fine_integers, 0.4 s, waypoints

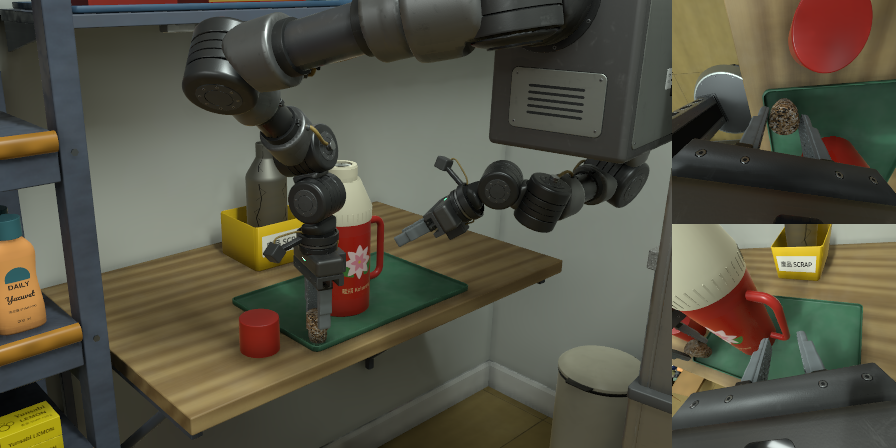R 435 -72 130, 78 26 -57, 32 -95 0, 36. L 436 171 50, 0 0 -100, 91 -42 0, 42. Base. Camera -328 975 588, 63 -70 -32, -74 -67 0
43531,-7179,12966,-26304,-4330,-13683,3636,43565,17127,5035,26424,16930,23,4228,0,0,0

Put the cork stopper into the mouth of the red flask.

43475,-7223,13009,-26232,-4295,-13746,3636,43560,17127,5324,26422,16933,22,3007,5,-1,2
